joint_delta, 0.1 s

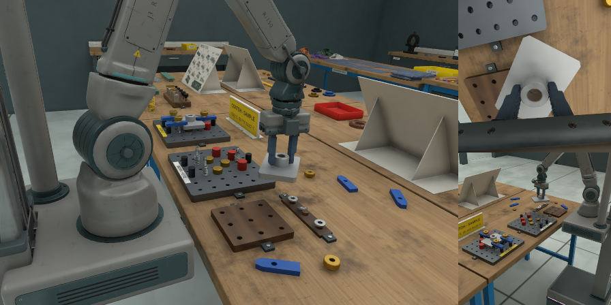R joints -14 15 -10 124 4 40 -80, 452 31 133, 0 0 -100, 99 -17 0, 40. Torso joints 541. Base. Camera 10 -590 460, 40 83 -39, 91 -42 3

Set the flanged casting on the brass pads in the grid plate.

R444489551510485501505461 B500500500
